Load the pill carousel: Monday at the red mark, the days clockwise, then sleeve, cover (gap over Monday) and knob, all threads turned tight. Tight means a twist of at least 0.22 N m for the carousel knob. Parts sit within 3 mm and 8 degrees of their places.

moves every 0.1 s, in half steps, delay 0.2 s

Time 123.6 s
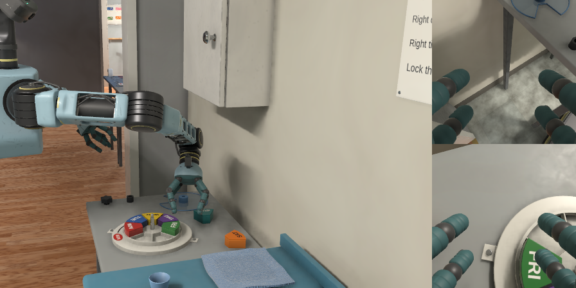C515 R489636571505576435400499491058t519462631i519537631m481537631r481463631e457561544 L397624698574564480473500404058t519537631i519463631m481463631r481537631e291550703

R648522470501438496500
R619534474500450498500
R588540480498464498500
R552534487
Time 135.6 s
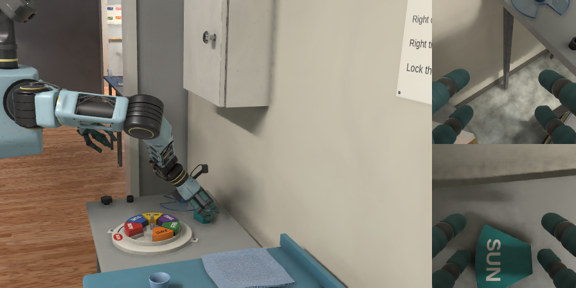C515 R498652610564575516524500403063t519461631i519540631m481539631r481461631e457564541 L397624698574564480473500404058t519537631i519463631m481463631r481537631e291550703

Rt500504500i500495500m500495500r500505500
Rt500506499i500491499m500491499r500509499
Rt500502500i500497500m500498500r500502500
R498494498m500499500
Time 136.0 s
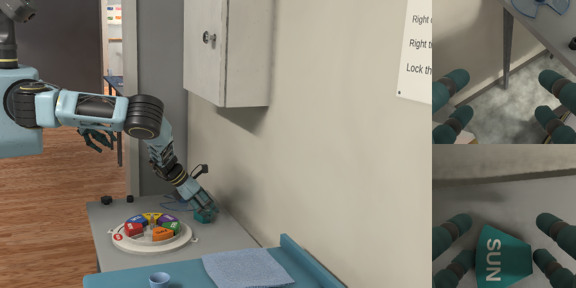C515 R498652610564575516524500403048t519468631i519532631m481533631r481467631e457564541 L397624698574564480473500404058t519537631i519463631m481463631r481537631e291550703

R498470498i500502500
R496444497500504500500r500501500
R491420493500526500500i500501500e500460500 Le500504500
R482412485500552500500r500502500
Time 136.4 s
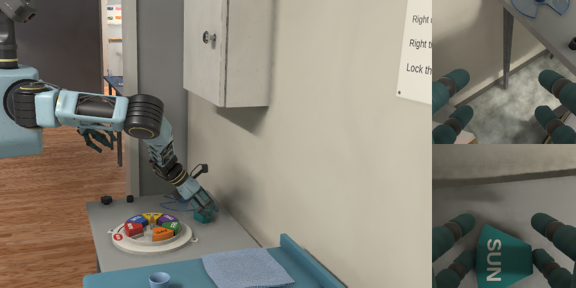C515 R498650610564575516524500403047t519468631i519531631m481533631r481467631e457562540 L397625698574564480473500404058t519537631i519463631m481463631r481537631e291550703

R471418478500578500500m500498499
R462432470500592500500
R454450467498600500500r500502500
R453462463498602500500
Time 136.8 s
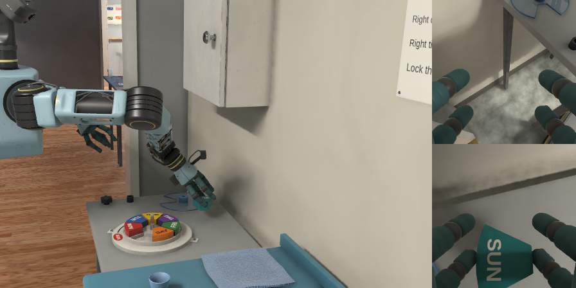C515 R495638608566575499497500400047t519468631i519532631m481533631r481467631e457558543 L397624698574564480473500404058t519537631i519463631m481463631r481537631e291550702

R453474461498604500500m500498500r500503500
R453480459498604500500m500497500
R455486459498604500500e494518554
R455490461498604500500e493510548
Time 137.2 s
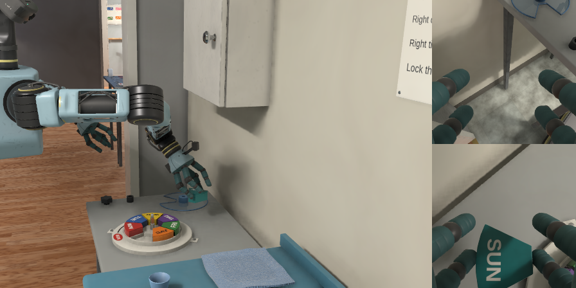C515 R488632601553576462441500419047t519468631i519532631m481533631r481467631e456559552 L397625698574564480473500404058t519537631i519463631m481463631r481537631e291550702

R457492462498604500500r500503500e494502542
R457494462498604500500e495496534
R459496460500604500500m500497500e497498520
R461496460500604500500e499494510 Le502498502
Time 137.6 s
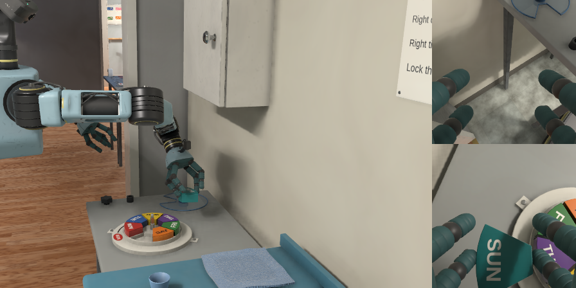C515 R481631595529575441410500456047t519468631i519532631m481533631r481467631e456560558 L397624699574564480473500404058t519537631i519463631m481463631r481537631e291550702

R461498460500604500500e503500492
R463498458500604500500r500504500e507506479
R462498458500604500500m500496500
R462498456500604500500r500504499
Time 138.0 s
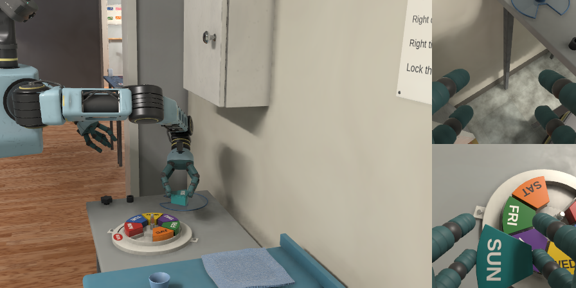C515 R474630589494575435400500509047t519468631i519532631m481533631r481468631e456559557 L397625699574564480473500404058t519537631i519463631m481463631r481537631e291549703

R460498454500602502500
R460498452500602502500
R458500452500602502500
R457500449500604500500
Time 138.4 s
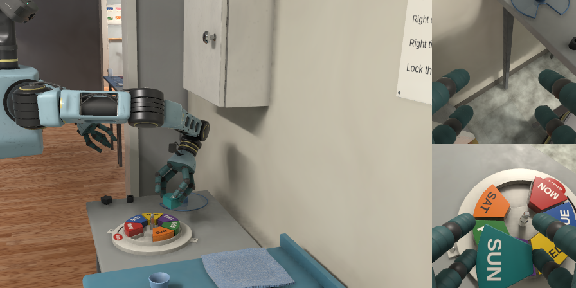C515 R467630582457576450424500565047t519468631i519532631m481533631r481468631e457561546 L397624698574564480473500404058t519537631i519463631m481463631r481537631e291550703

R453500447500604502500
R449500444500604502500m500495499
R445504444500604502500
R443510443500602500500
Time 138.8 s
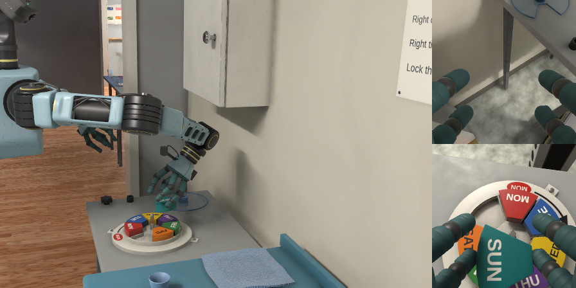C515 R461630576439576476463500593047t519468631i519532631m481533631r481468631e455562526 L397624698574564480473500404058t519537631i519463631m481463631r481537631e291550703

R447526446500592500500
R452542453500578500500
R466550467502552502500
R480548483502530502500
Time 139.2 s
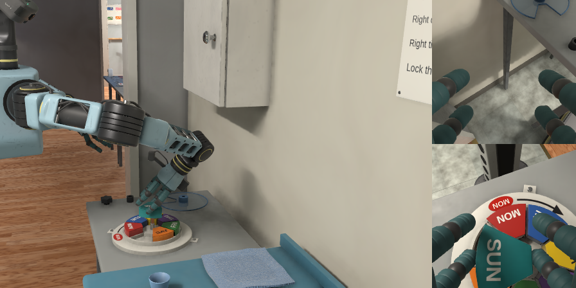C515 R452634568436576513520500598047t519468631i519532631m481532631r481468631e444563504 L397624698574564480473500404058t519537631i519463631m481463631r481537631e291550703

R493534493
R496520497500504500500
Rr500505499
hold
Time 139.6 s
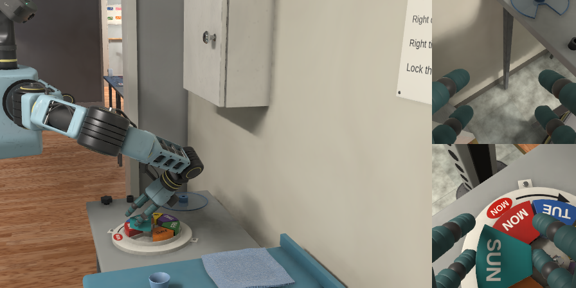C515 R450640566437575521532500595047t519468631i519532631m481532631r481468631e441564501 L397624698574564480473500404058t519537631i519463631m481463631r481537631e291550703

hold
hold
Rr500505500
hold
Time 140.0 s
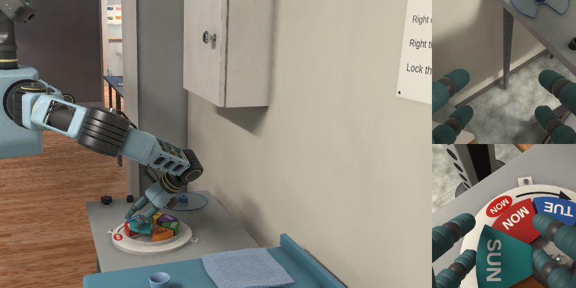C515 R449640566438575521532500595047t519468631i519532631m481532631r481468631e441564501 L397624698574564480473500404058t519537631i519463631m481463631r481537631e291550703

hold
R498498500m500495499
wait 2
R498516500
R500532500
R500540498
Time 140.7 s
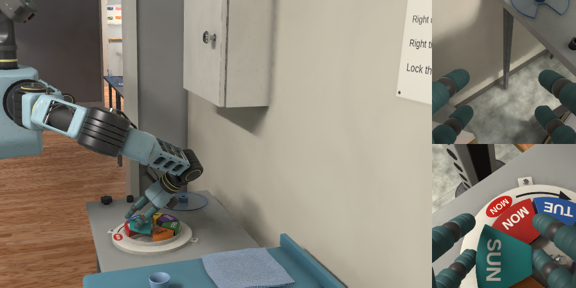C515 R449641566438575521532500595047t519468631i519532631m481532631r481468631e441564501 L397624698574564480473500404058t519537631i519463631m481463631r481537631e291550703

R500538498
R498534498
R498530498r500506499
R498520500
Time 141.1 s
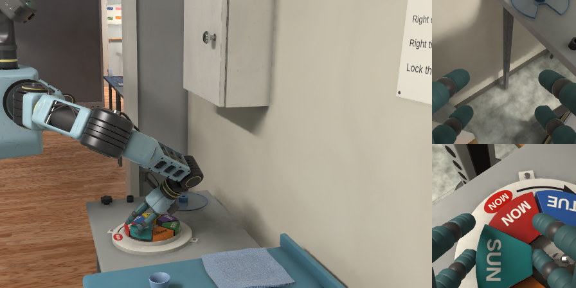C515 R450646566437575521532500595047t519468631i519532631m481532631r481468631e443566503 L397624698574564480473500404058t519537631i519463631m481463631r481537631e291550703

hold
hold
hold
hold
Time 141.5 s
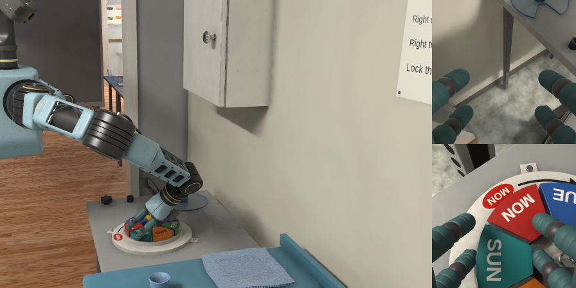C515 R450649566438575521532500595047t519468631i519532631m481532631r481468631e444567504 L397624698574564480473500404058t519537631i519463631m481463631r481537631e291550703

Rt500495500i500505500m500501500r500499499
Rm500502500r500498499
Rm500503500r500498500
Rt500498500m500503500r500498500
Rm500503500r500497500
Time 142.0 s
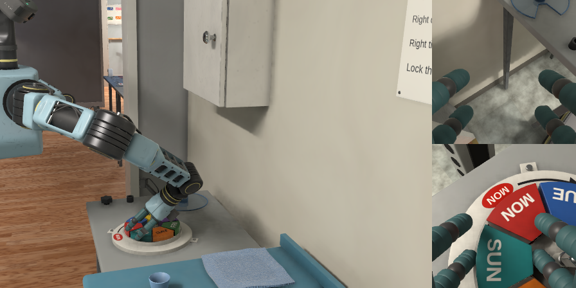C515 R450649566438575521532500595057t519463631i519536631m481535631r481466631e444567504 L397624698574564480473500404058t519537631i519463631m481463631r481537631e291550703

Ri500501500r500497500
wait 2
R498474498 L511506477500498502500t500495500i500505500m500505500r500495500
R498452498500498500500 L524514457502496502500
R503438496502492500500 L538520433500496502500t500495500i500505500m500505500r500495500e537526523
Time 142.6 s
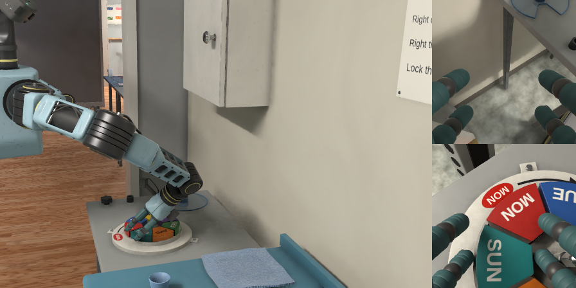C515 R450648566438575521532500595058t519463631i519537631m481537631r481463631e443567504 L398625697574565480473500404053t519534631i519465631m481465631r481535631e291550703

R505440493502484500500e493492493 L543520423500494502500i500504500m500503500r500496500e518582517
R509446491500478500500e505486505 L547518424500492502500t500491499i500514498m500514498r500486498e496648499
R511452492500468500500e516486518 L551520422502488502500t500497499i500505499m500505499r500495499e493704477
R516458490500446502500e532486543 L564528408504484503500t500501500i500499500m500499500r500501500e519744450
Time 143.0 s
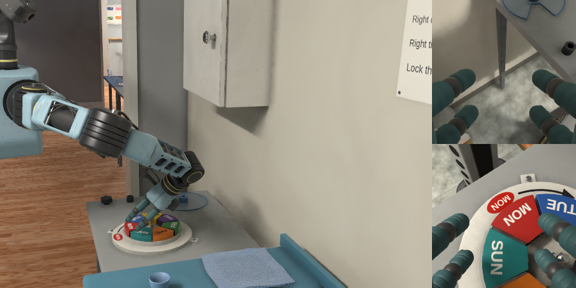C515 R451640565437575518526499596058t519463631i519537631m481537631r481463631e442565502 L404628686572566480474499403042t519529631i519471631m481471631r481529631e295559706

R520466491500424502500 L577532388503480505500
R523472491500410502500 L589534369503480507500
R527478492498404502500 L595534360503480508500
R527480492498402502500 L591538359501482506500
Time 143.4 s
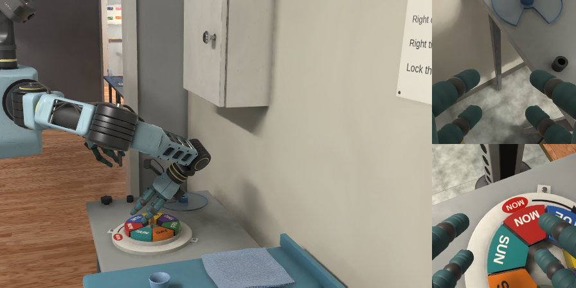C515 R453634563434575496493499600058t519463631i519537631m481537631r481463631e447563509 L414634672572568488483500401042t519530631i519471631m481471631r481529631e300596697

R527482494498400502500 L579542368501486506500
R527482494498400502500 L562544392501490504500
R527482496498400502500e523484564 L541540423e561546440
R529482496496400501500 L523528455e533522468
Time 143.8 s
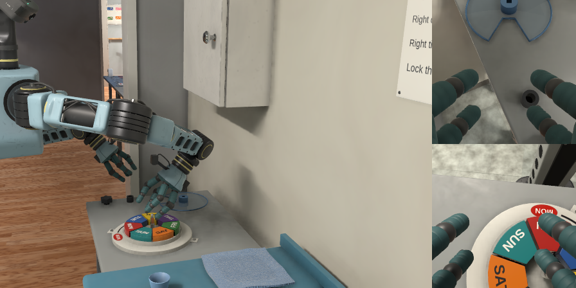C515 R458631561445575463444500583058t519463631i519537631m481537631r481463631e453562520 L427641652570571494492500400043t519530631i519471631m481470631r481530631e318618681

R531484496496400499500 L509516479
R533484499496400499500
R533484497496400499500
R533484497496400499500
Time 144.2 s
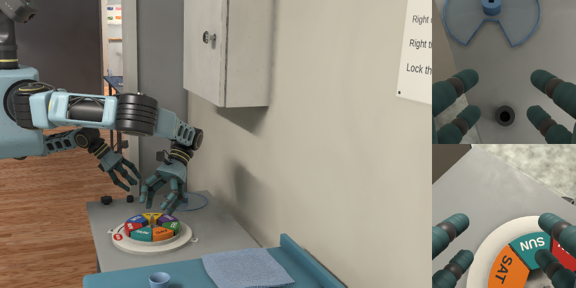C515 R465629560476574437407500536058t519463631i519537631m481537631r481463631e455559527 L431644646570572495493500400043t519530631i519471631m481470631r481530631e323621676

R533484495496402499500
R535484495496402499500
R537484495496402499500
R539484493496400497500e486476458
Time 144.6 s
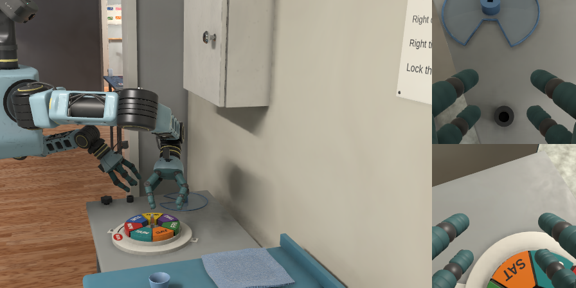C515 R471627559512572432401500483058t519463631i519537631m481537631r481463631e455556527 L431644646570572495493500400043t519530631i519471631m481470631r481530631e323621676

R539484493496400497500e480478443
R540484491496400497500e472484429
R540484490496402497500e460498410
R542482488499402496500e440524382
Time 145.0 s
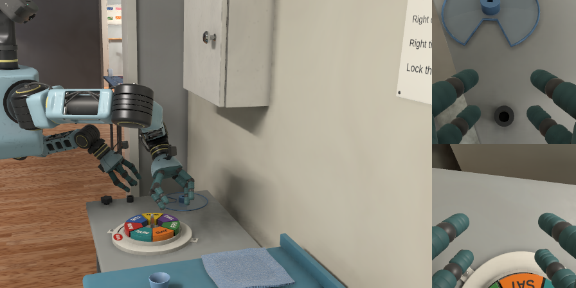C515 R479624558546571447424500435058t519463631i519537631m481537631r481463631e452553520 L431644646570572495493500400043t519530631i519471631m481470631r481530631e323621676

R542482486499400496500e416546363
R545480482499400494500e390558353
R546476476499400494500e363562355
R545474468499400492500e343552369
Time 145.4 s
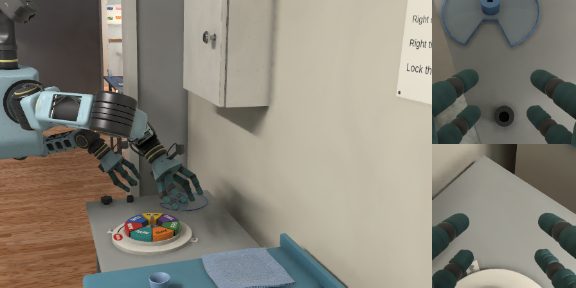C515 R487622557567571477467501406058t519463631i519537631m481537631r481463631e441558500 L431644646570572495493500400043t519530631i519471631m481470631r481530631e323621676

R540470457499400490500e326542388
R535466436499400490500e315528407
R522458414500406488500
R498452387504418486500
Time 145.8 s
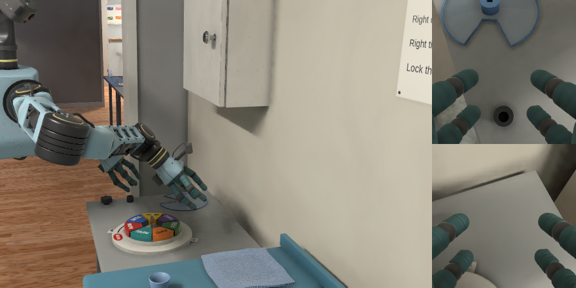C515 R492619553571570510514501401058t519463631i519537631m481537631r481463631e417565482 L431644646570572495493500400043t519530631i519471631m481470631r481530631e323621676

R482448372506438485500e345452470
R477448380506462487500e375456484
R481456406504480488500e412468496 Le500498500
R488472442
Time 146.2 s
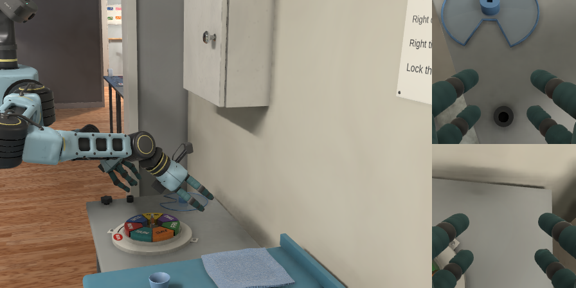C515 R491613537564566538550501414058t519463631i519537631m481537631r481463631e392561475 L431644646570572495493500400043t519530631i519471631m481470631r481530631e323620676

hold
hold
hold
hold
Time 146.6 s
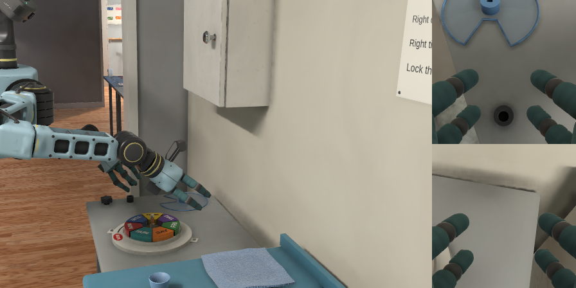C515 R489610529565564541554500416058t519463631i519537631m481537631r481463631e385559475 L431644646570572495493500400043t519530631i519471631m481470631r481530631e323620676

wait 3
R495498503 L497500504
L497500506
hold
hold
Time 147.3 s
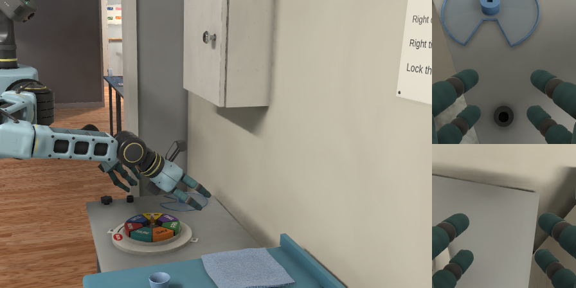C515 R489610529565564541553500415058t519463631i519537631m481537631r481463631e385559475 L431644646570572495493500400043t519530631i519471631m481470631r481530631e323620677

hold
L496522499
L496542497498498500500
L496556497
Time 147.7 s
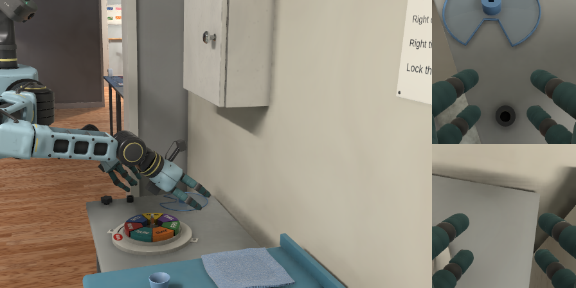C515 R489610530565564541553500415058t519463631i519537631m481537631r481463631e385559475 L431645646570572495493500400043t519530631i519471631m481470631r481530631e322620677

L496552497
L496536499500500500500
L496520499
hold
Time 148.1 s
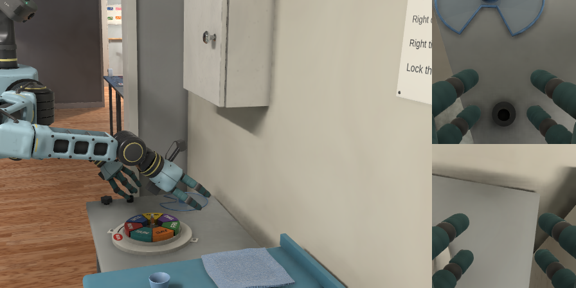C515 R489610530565564541553500415058t519463631i519537631m481537631r481463631e385559475 L430653646569572495494499400043t519530631i519471631m481470631r481530631e320621675

hold
hold
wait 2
Le495512479
Lt500497500i500503500m500503500r500497500e491520462
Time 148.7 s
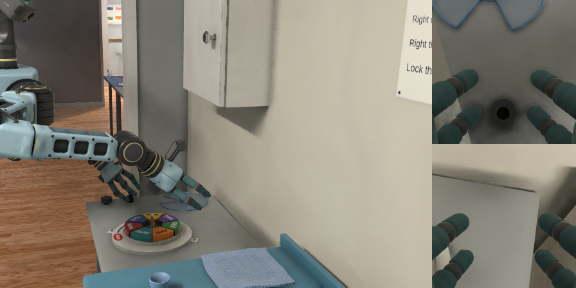C515 R489610530565564541553500416058t519463631i519537631m481537631r481463631e385559475 L430654646569572495494500400043t519530631i519471631m481470631r481530631e320621674

Lt500488500i500512500m500512500r500489500
Lr500489500
L498500502t500498500i500503500m500503500r500497500
Lt500491497i500514495m500514495r500485495
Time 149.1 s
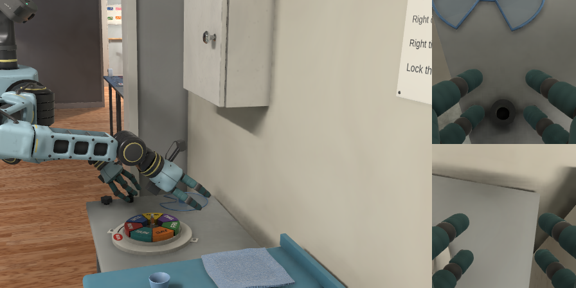C515 R489610529565564541553500416058t519463631i519537631m481537631r481463631e385560475 L430654646569572495494500400026t519521631i519479631m481479631r481522631e319624670

Lt500499500i500502500m500502500r500498500
Lt500490497i500514495m500514495r500486495
Lt500486494i500521490m500525489r500476489
Lt500484493i500523488m500527487r500473487
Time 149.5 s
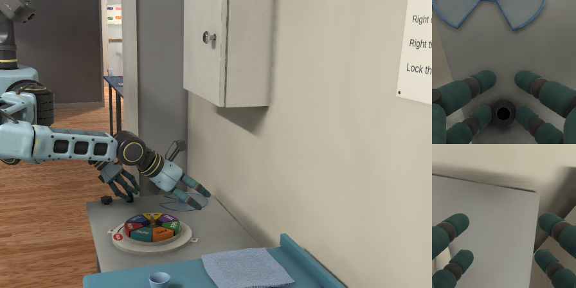C515 R489610530565564541553500416058t519463631i519537631m481537631r481463631e385560475 L430654646569572495494500400013t519516630i519487629m481483630r481517630e319624670

Lt500494497i500511495m500523490r500478490
L498496502t500509504i500486506m500499501r500501501
L498478502t500510505i500485506m500499502r500501502
L498454500t500508504i500487505
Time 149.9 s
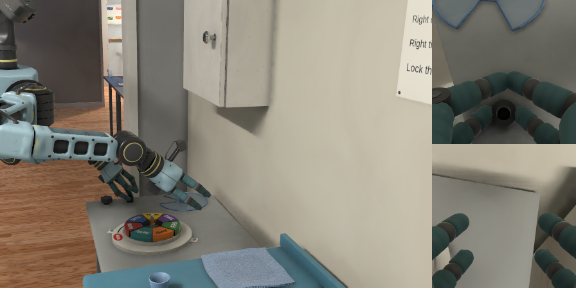C515 R489610530565564541553500416058t519463631i519537631m481537631r481463631e385560475 L430654646569572495494500400004t519512629i519492628m481482631r481518630e319624670

L504420488500504500500t500502501i500494502
L510392471500508500500
L525386441500516500500m500502499r500498500
L537398410500522500500
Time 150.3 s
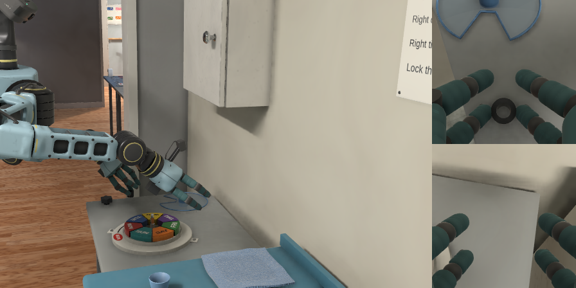C515 R489610530565564541553500415058t519463631i519537631m481537631r481463631e385560475 L431644644569572494492500400017t519517631i519483631m481481632r481518632e322624670

L549422382500528500500m500503499
L554446364500530500500r500497499
L557466355500532500500e605492446
L559480353500534498500
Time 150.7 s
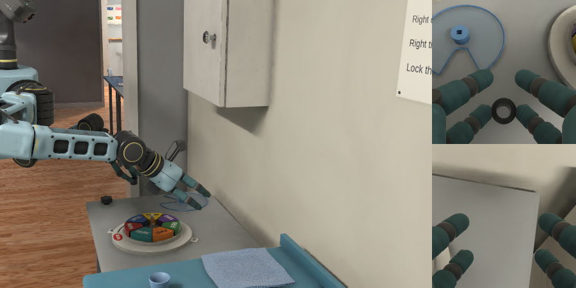C515 R489610530565564541553500415058t519463631i519537631m481537631r481463631e385560475 L438631628568572486480500402017t519517631i519483631m481482632r481518632e338625664

L560490351498536498500m500503499r500497499
L560496349498534498500
L560498349498532500500e593464441
L560498349498530500500r500496498e600448454
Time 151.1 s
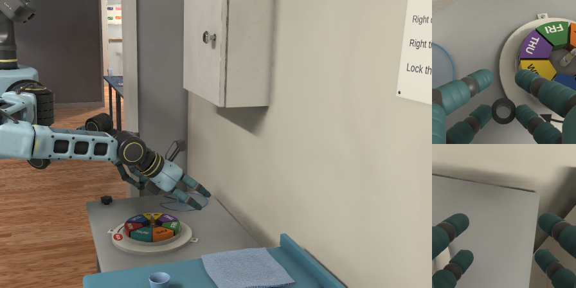C515 R489610530565564541553500415058t519463631i519537631m481537631r481463631e385560475 L449629602564572473461500408017t519517631i519483631m481482632r481518632e353622655

L554504364498526500500m500504498e597438471
L545514385498520498500e585438482
L529526423e561450497
L514534458e534472503
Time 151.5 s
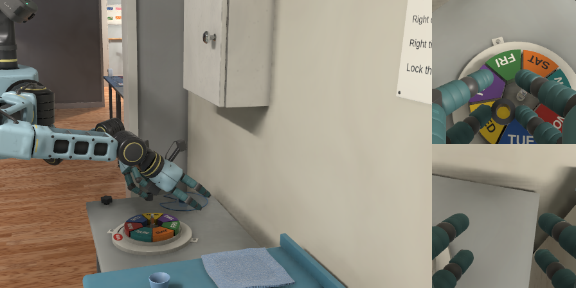C515 R489610529565564541553500415058t519463631i519537631m481537631r481463631e385559475 L457629583560572465450500414017t519517631i519483631m481482631r481517631e368614649

L504530484
Lr500496499
Lm500505499
L498502502500500500500
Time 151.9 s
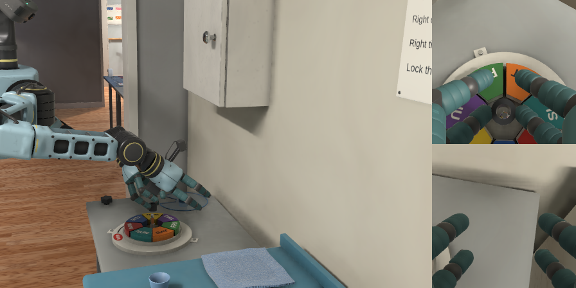C515 R489610530565564541553500416058t519463631i519537631m481537631r481463631e385559475 L459633577560571463448500415017t519517631i519483631m481482631r481518631e372610649

hold
hold
L496512501r500495499
L494526501m500505499
L494538501498500500500
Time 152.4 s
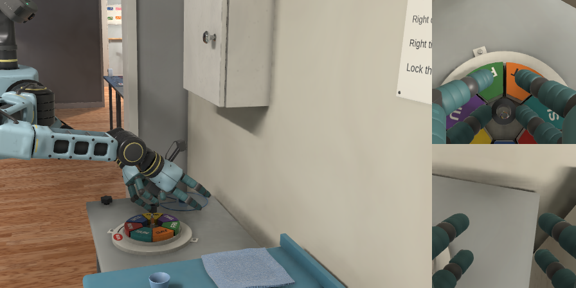C515 R489610530565564541553500415058t519463631i519537631m481537631r481463631e385560475 L459634577559572463448500415017t519517631i519483631m481483631r481518631e372611649

L494540501
L496542501
L496542499
L496542499500500498500m500506498
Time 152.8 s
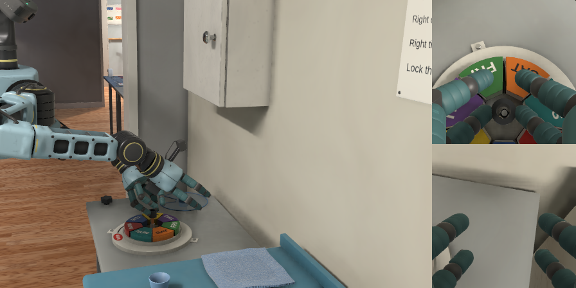C515 R489610530565564541553500416058t519463631i519537631m481537631r481463631e385560475 L459639577559571463448499415017t519517631i519483631m481482631r481518631e370612649

L496538499r500494498
L496528501
hold
L498506502
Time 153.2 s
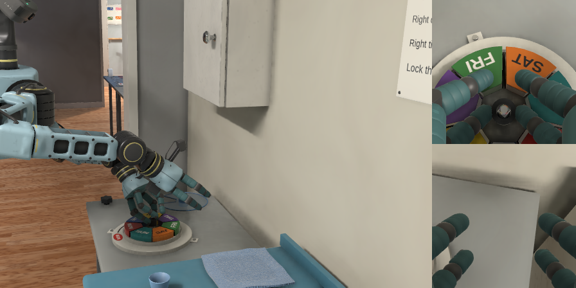C515 R489610530565564541553500415058t519463631i519537631m481537631r481463631e385560475 L458646577560571463448500415017t519517631i519483631m481483631r481517631e368614648

hold
hold
Lm500506498
hold
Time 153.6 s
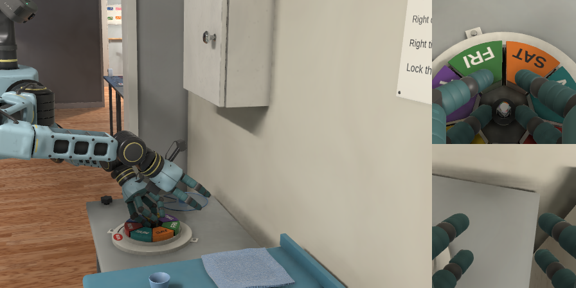C515 R489610530565564541553500416058t519463631i519537631m481537631r481463631e385560475 L458647577560571463448500415017t519517631i519483631m481483631r481517631e368614648

Lr500494498
hold
L498496500
hold
Lm500507498
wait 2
Lt500506500i500494500m500500498r500500498
Lm500499498r500501498
Lm500499498r500501498
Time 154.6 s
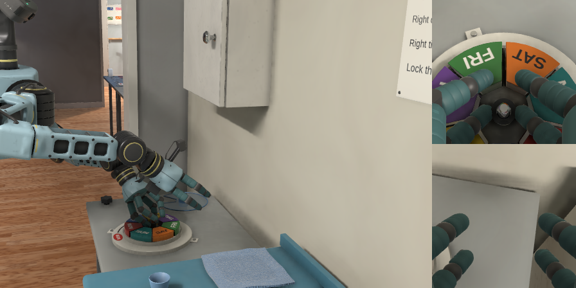C515 R489610530565564541553500416058t519463631i519537631m481537631r481463631e385560475 L458647577560571463448500415023t519520631i519481631m481482631r481518631e368614648

Lm500498499r500502499
Lm500498500r500502500
Lm500497501r500503501
hold
